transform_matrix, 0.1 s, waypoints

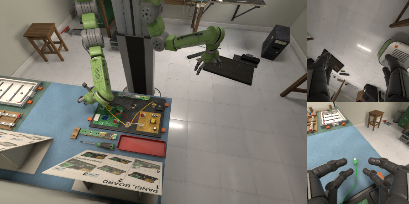R 412 -202 89, -33 -73 -60, -91 41 0, 44, tips 18 -30 130, 18 30 131, -18 20 146, -18 -19 146. L 127 525 175, -17 20 -96, 34 -90 -25, 126, tips 18 74 147, 18 -74 147, -18 -74 147, -18 74 147. Base. Camera 870 282 825, -55 -8 -83, -16 99 1
right matrix: -0.245 -0.912 -0.330 0.412 -0.548 0.410 -0.729 -0.202 0.800 0.002 -0.600 0.089; gripper: 0.044; thumb: 0.018 -0.030 0.130; index: 0.018 0.030 0.131; middle: -0.018 0.020 0.146; ring: -0.018 -0.019 0.146
left matrix: 0.923 0.345 -0.173 0.127 0.376 -0.905 0.200 0.525 -0.087 -0.250 -0.964 0.175; gripper: 0.126; thumb: 0.018 0.074 0.147; index: 0.018 -0.074 0.147; middle: -0.018 -0.074 0.147; ring: -0.018 0.074 0.147
base: 0.000 0.000 0.000

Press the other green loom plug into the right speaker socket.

right matrix: -0.145 -0.958 -0.247 0.415 -0.477 0.286 -0.831 -0.209 0.867 -0.003 -0.499 0.075; index: 0.018 0.030 0.130; ring: -0.018 -0.020 0.146
left matrix: 0.922 0.345 -0.173 0.127 0.376 -0.905 0.200 0.524 -0.087 -0.250 -0.964 0.175
